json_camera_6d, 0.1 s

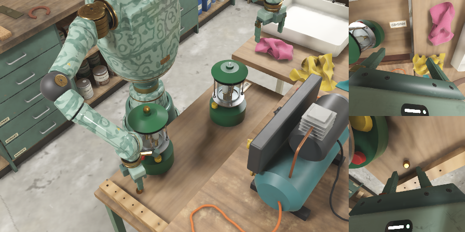R -137 238 1365, 6 69 72, 50 61 -62, 48. L 390 -338 1545, 7 70 72, 86 -41 31, 110. Base. Camera 1209, -6 -69 -72
{"right": {"position": [-0.137, 0.238, 1.365], "rotation": [0.867, -0.396, 0.304, 0.495, 0.606, -0.623], "gripper": 0.048}, "left": {"position": [0.390, -0.338, 1.545], "rotation": [-0.508, -0.593, 0.624, 0.859, -0.405, 0.313], "gripper": 0.110}, "base": [0.000, 0.000, 0.000]}

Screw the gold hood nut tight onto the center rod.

{"right": {"position": [-0.137, 0.245, 1.374], "rotation": [0.869, -0.394, 0.300, 0.491, 0.604, -0.628], "gripper": 0.048}, "left": {"position": [0.390, -0.338, 1.545], "rotation": [-0.508, -0.594, 0.624, 0.859, -0.405, 0.314], "gripper": 0.110}, "base": [0.000, 0.000, 0.000]}
